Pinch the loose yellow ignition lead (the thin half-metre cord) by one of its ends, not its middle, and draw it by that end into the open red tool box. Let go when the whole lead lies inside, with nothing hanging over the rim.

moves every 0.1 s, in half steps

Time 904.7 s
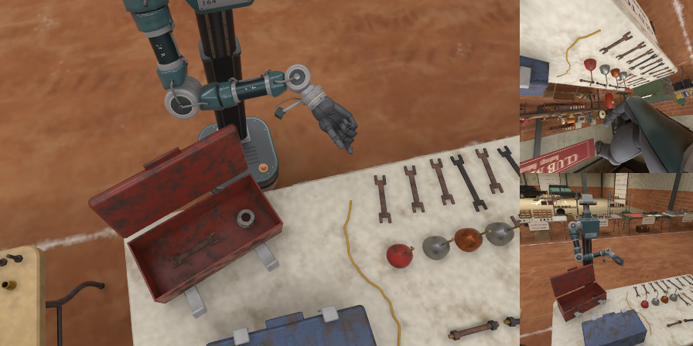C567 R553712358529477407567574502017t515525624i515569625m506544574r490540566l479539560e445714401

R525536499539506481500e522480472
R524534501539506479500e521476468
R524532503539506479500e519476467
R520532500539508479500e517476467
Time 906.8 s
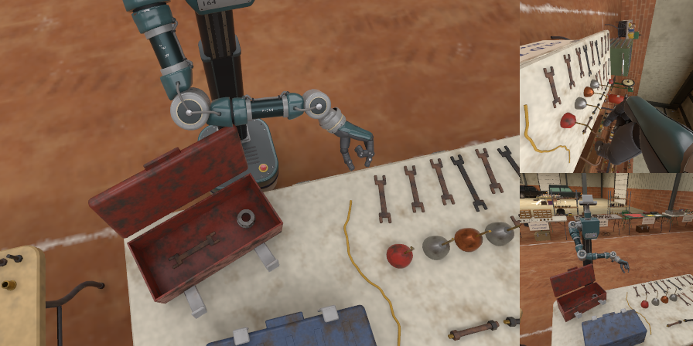C567 R567735355517563424598500522017t515525624i515569625m506544574r490540566l479539560e454698381

hold
hold
R499498504
hold
hold
R500500502
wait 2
Re500508510
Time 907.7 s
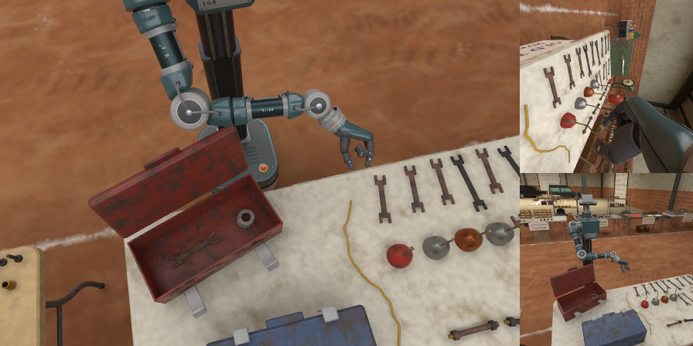C567 R567735355517563424598500522017t515525624i515569625m506544574r490540566l479539560e454698381

Re499530533
Re501546553
R498500502e503552566
Re508546569
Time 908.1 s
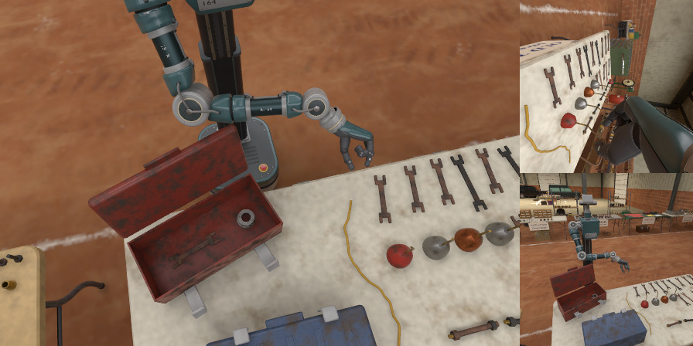C567 R567735356517563424598500522017t515525624i515569625m506544574r490540566l479539560e454705390

Re512542572
R500500500e518536573
R498502500e517528565
hold
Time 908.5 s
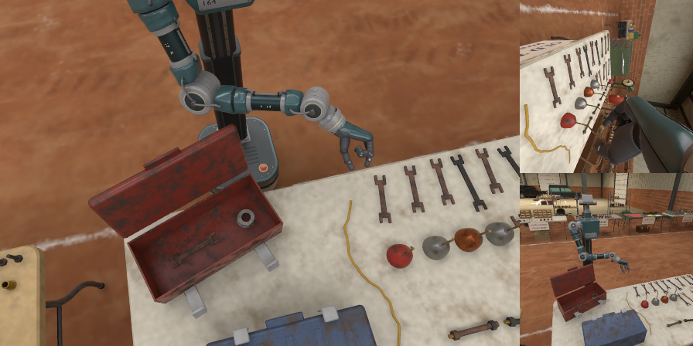C567 R568735356517563424598500522017t515525624i515569625m506544574r490540566l479539560e457713404

hold
hold
hold
hold
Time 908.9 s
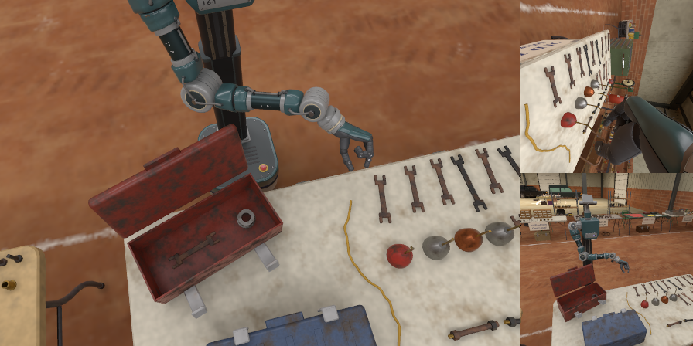C567 R567735355517563424598500522017t515525624i515569625m506544574r490540566l479539560e457713405

R494498511
R485498521e482506498
R478498528e473504490
R476500528e471502482
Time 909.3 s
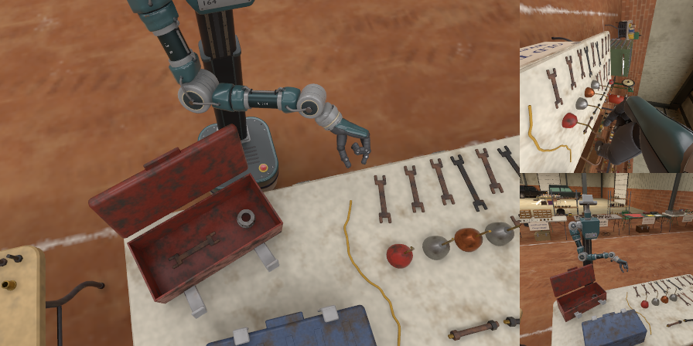C567 R566735358517563424598500522017t515525624i515569625m506544574r490540566l479539560e454714405

R481498523e475500483
R488500518e482498486
R494498511e492498490
R499500506e499498496
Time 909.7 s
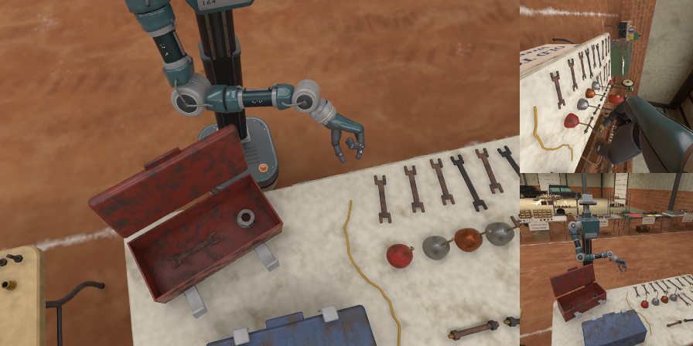C567 R562735362517563424598500522017t515525624i515569625m506544574r490540566l479539560e450714402

Re500500498
hold
hold
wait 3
R493472503498502500500e493488474
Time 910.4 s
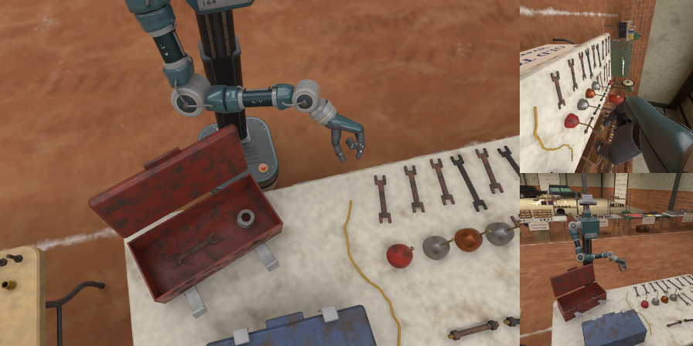C567 R562735362517563424598500522017t515525624i515569625m506544574r490540566l479539560e450714402

R485442501496504499500e487472444
R480414498494504499500e484454419
R476404497494504499500e487452424
R474394499492504498500e493460443
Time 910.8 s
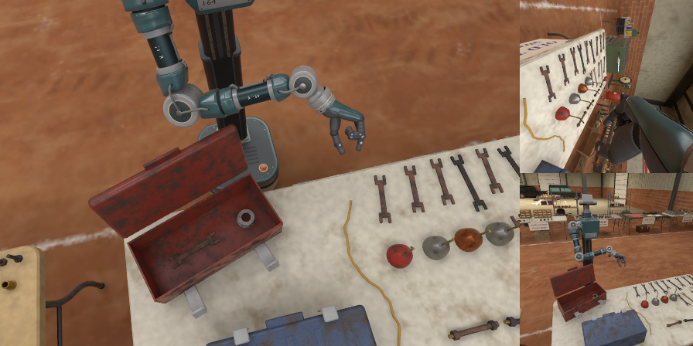C567 R558718361516560421598500519017t515525624i515569625m506544574r490540566l479539560e448707389

R473394501492504498500
R477408501494504501500
R484430501494502501500
R492462500
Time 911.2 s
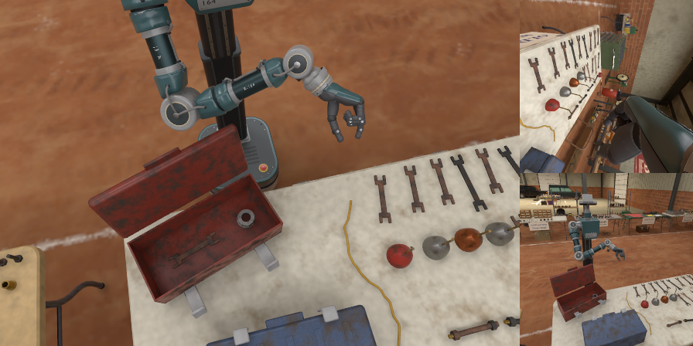C567 R554702361514556419598500517017t515525624i515569625m506544574r490540566l479539560e448702383

R496486501
hold
hold
R502500502
hold
hold
R502500502
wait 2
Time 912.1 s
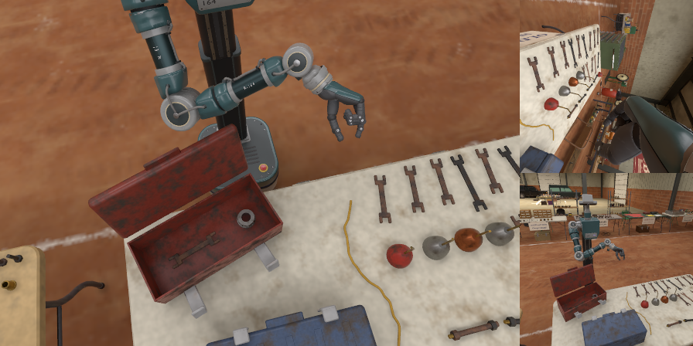C567 R554700361514556418598500517017t515525624i515569625m506544574r490540566l479539560e449702383

hold
Re503510513
Re510530539
Re518544563
R500500502e521546574
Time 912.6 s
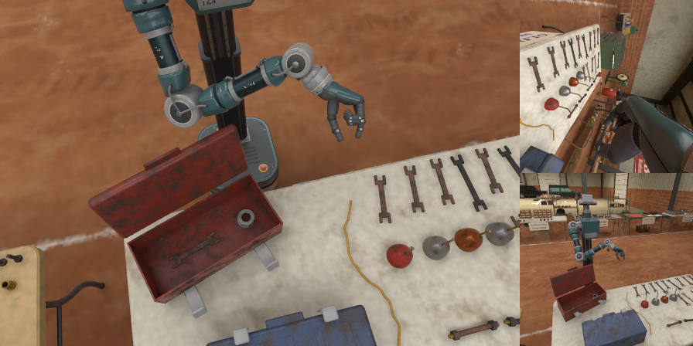C567 R554700361514556418598500518017t515525624i515569625m506544574r490540566l479539560e450707390

R500500502500502500500e523542576
Re527536579
R500500500e527530577
Re518518553
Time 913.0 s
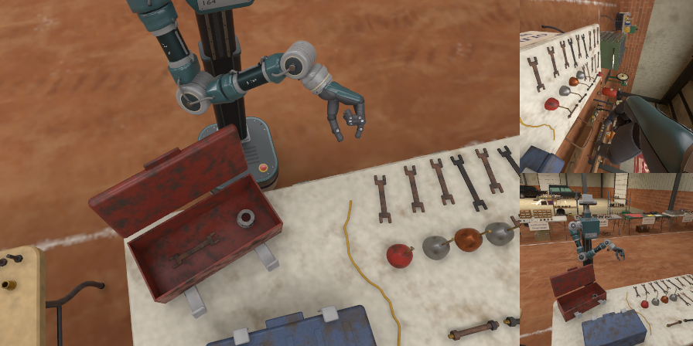C567 R554700361514556419599500517017t515525624i515569625m506544574r490540566l479539560e455714405

hold
R500500502
hold
hold
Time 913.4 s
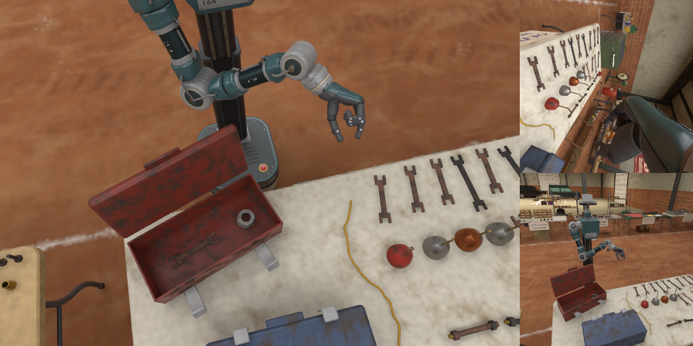C567 R554700361514556418599500517017t515525624i515569625m506544574r490540566l479539560e456715408

hold
R499500504
R500506502e500508500
R500514502e500516500
R500522502e500522498
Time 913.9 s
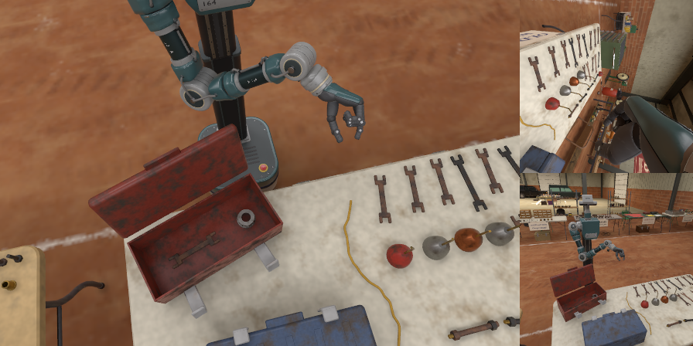C567 R554702361514556418599500517017t515525624i515569625m506544574r490540566l479539560e456716408

R500526502e500528498
R500534502e500536498
R500542502e500542500
R500548502e498546502
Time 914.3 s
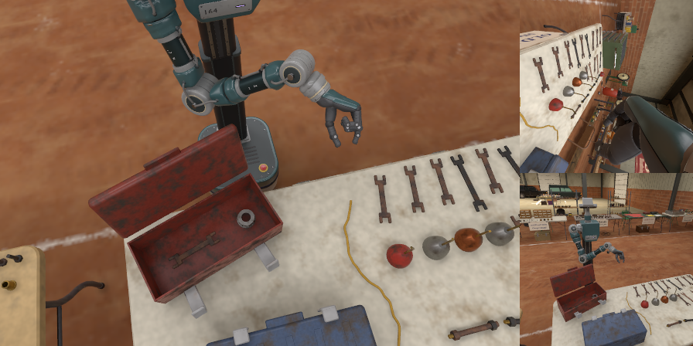C567 R554709361514556418599500517017t515525624i515569625m506544574r490540566l479539560e456723408

R500554502e495548503
R500554502e496548501
R500548502e498546500
R500544502e498544500
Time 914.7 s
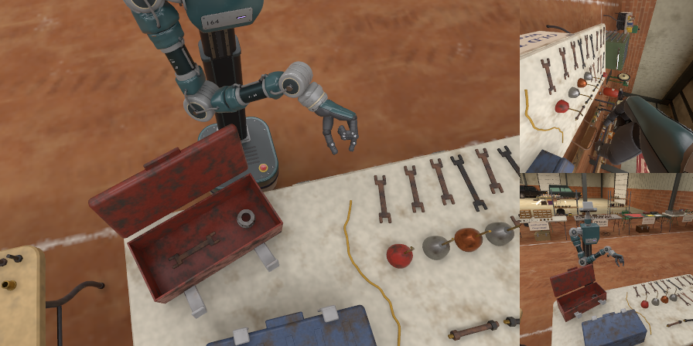C567 R554719361514556418599500517017t515525624i515569625m506544574r490540566l479539560e456733408

R500540502e500542498
R499542504e500544498
R499542504e500546498
R500546502e500546500
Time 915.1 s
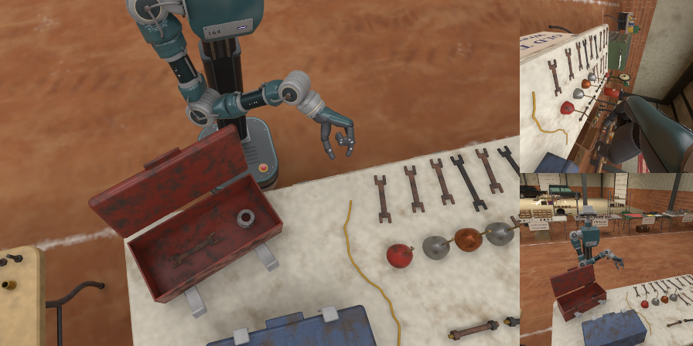C567 R554728361514556418599500517017t515525624i515569625m506544574r490540566l479539560e456742408

R500546502e500546500
R500544502e500546500
R502544502e500546500
R502544502e500544498
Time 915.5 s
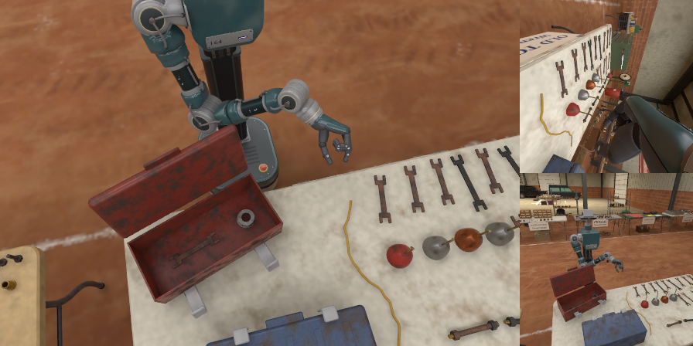C567 R554737361514556418599500517017t515525624i515569625m506544574r490540566l479539560e456751408

R500546502e498546500
R500544502e498546500
R500544502e500544500
R500542502e500544498
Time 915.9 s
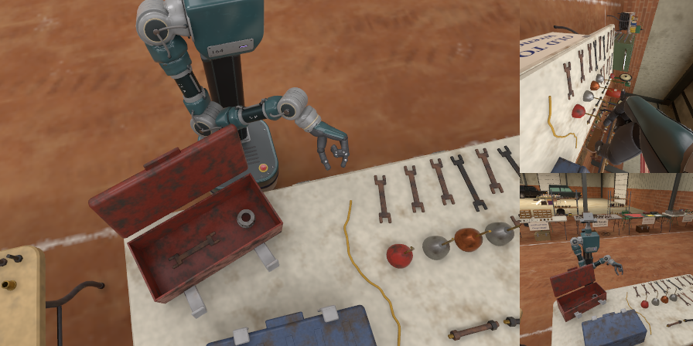C567 R554747361514556418599500517017t515525624i515569625m506544574r490540566l479539560e456760408

R500544502e500546500
R500544502e500546500
R500546502e500546500
R500544502e500546498
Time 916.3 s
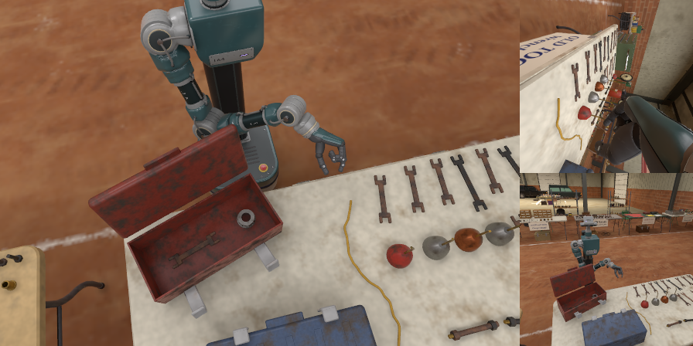C567 R554756361514556418599500517017t515525624i515569625m506544574r490540566l479539560e456769408

R500546502e500546498
R500546502e500546500
R500546502e500546500
R500546502e500546500
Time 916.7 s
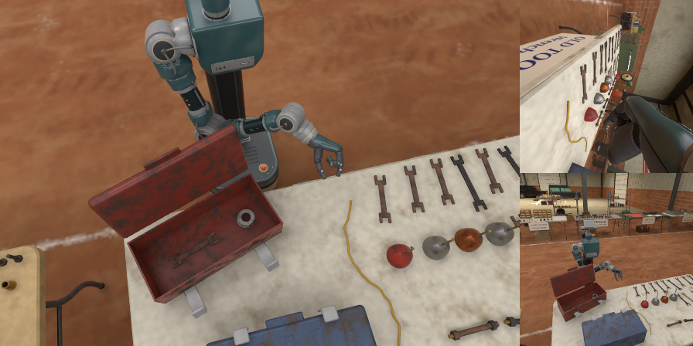C567 R554764361514556418599500517017t515525624i515569625m506544574r490540566l479539560e456779408

R500544502e500544498
R500542502e500544500
R500544502e500544500
R502544502e500544500
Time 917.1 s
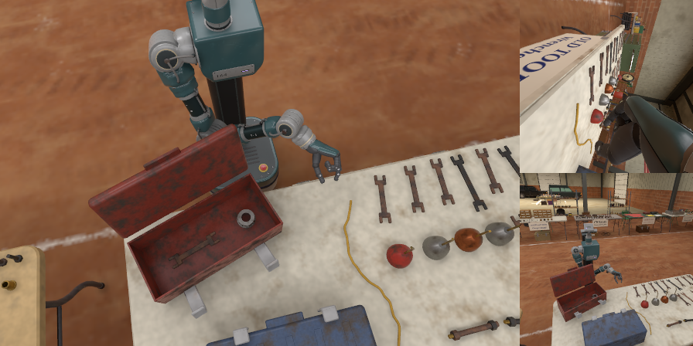C567 R554774361514556418599500517017t515525624i515569625m506544574r490540566l479539560e456788408

R502544502e500544500
R500540500e500544498
R500544500e500544500
R500542502e500544500
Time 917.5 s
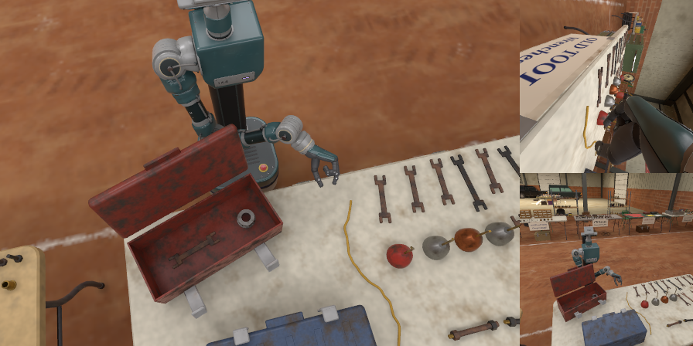C567 R554783361514556418599500517017t515525624i515569625m506544574r490540566l479539560e456796408

R500542502e500544500
R500536502e503542496
R500530502e505540495
R500522502e503530496
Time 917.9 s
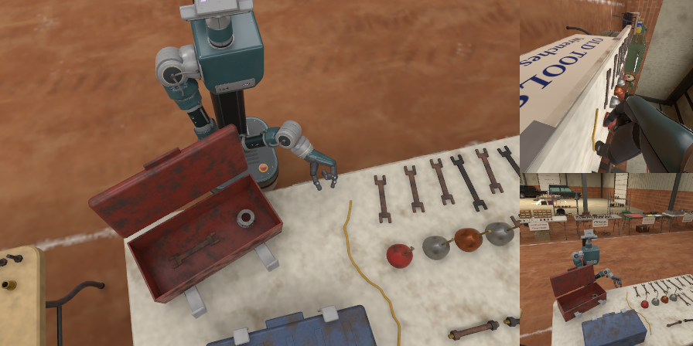C567 R554790361514556418599500517017t515525624i515569625m506544574r490540566l479539560e456805408

R500516502e500518500
Re500506502
hold
hold
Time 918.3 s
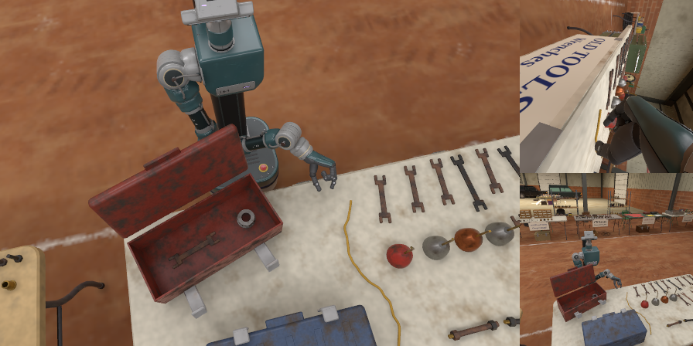C567 R554793361514556418599500517017t515525624i515569625m506544574r490540566l479539560e456807408

R528504483e509482465
R556506465e520460431
R578508449e529440410
R582510450e532430413
